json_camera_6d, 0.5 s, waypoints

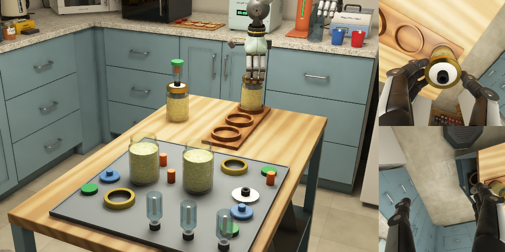R 543 -436 1709, -1 92 40, -60 32 -74, 126, tips 0 -75 145, 23 74 147, 0 74 147, -23 74 147. L 224 -173 1581, -1 92 40, 3 -40 92, 68, tips 0 45 145, 23 -34 146, 0 -40 146, -23 -33 146. Base. Camera 615, 1 -92 -40
{"right": {"position": [0.543, -0.436, 1.709], "rotation": [0.804, 0.247, -0.541, -0.595, 0.316, -0.739], "gripper": 0.126, "thumb": [0.000, -0.075, 0.145], "index": [0.023, 0.074, 0.147], "middle": [0.000, 0.074, 0.147], "ring": [-0.023, 0.074, 0.147]}, "left": {"position": [0.224, -0.173, 1.581], "rotation": [-0.999, -0.024, 0.024, 0.032, -0.400, 0.916], "gripper": 0.068, "thumb": [0.000, 0.045, 0.145], "index": [0.023, -0.034, 0.146], "middle": [0.000, -0.040, 0.146], "ring": [-0.023, -0.033, 0.146]}, "base": [0.000, 0.000, 0.000]}

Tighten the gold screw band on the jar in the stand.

{"right": {"position": [0.542, -0.436, 1.709], "rotation": [0.804, 0.248, -0.541, -0.595, 0.317, -0.739], "gripper": 0.126, "thumb": [0.000, -0.075, 0.145], "index": [0.023, 0.074, 0.147], "middle": [0.000, 0.074, 0.147], "ring": [-0.023, 0.074, 0.147]}, "left": {"position": [0.221, -0.166, 1.584], "rotation": [-0.645, -0.316, 0.696, 0.764, -0.248, 0.595], "gripper": 0.053, "thumb": [0.000, 0.020, 0.141], "index": [0.023, -0.019, 0.143], "middle": [0.000, -0.027, 0.145], "ring": [-0.023, -0.019, 0.144]}, "base": [0.000, 0.000, 0.000]}
